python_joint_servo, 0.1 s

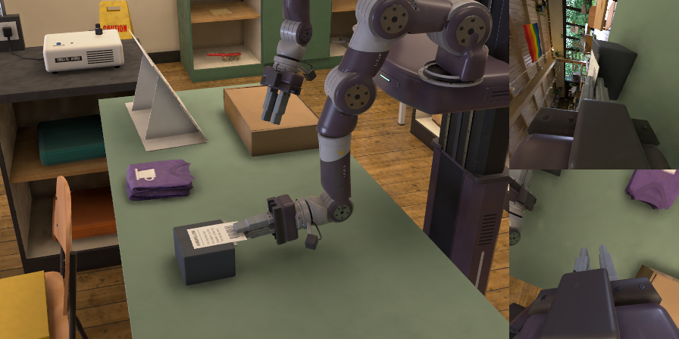R joints -8 17 49 115 -25 -27 -1, 370 -104 204, 35 24 -91, 56 -83 -1, 22. L joints -3 79 67 38 6 -87 -90, 514 190 75, 99 5 -12, -12 0 -99, 8. Torso joints 892. Base. Camera 731 1293 815, -20 -86 -47, -97 23 -1
right.servo_j([-0.133, 0.295, 0.864, 2.012, -0.444, -0.464, -0.015])
right.gripper.move(0.022)
left.servo_j([-0.045, 1.375, 1.172, 0.663, 0.098, -1.521, -1.569])
left.gripper.move(0.008)
torso.move(0.892)
base.move(0.000, 0.000, 0.000)

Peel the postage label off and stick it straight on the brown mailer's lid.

left.gripper.move(0.009)
